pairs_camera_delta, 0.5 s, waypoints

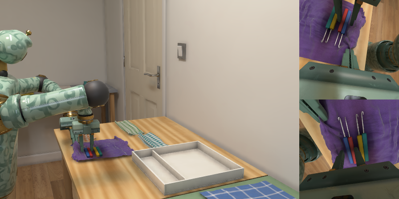R -272 212 1371, 0 98 21, 95 -7 32, 30. L -342 196 1456, 25 89 -38, -92 9 -39, 2. Base. Camera 521, -1 -98 -21

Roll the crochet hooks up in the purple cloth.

R: position x=+4 y=-3 z=+3 | L: position x=+0 y=+0 z=+0 grip=+2 | base forward=+0 left=+0 turn_left=+0.0
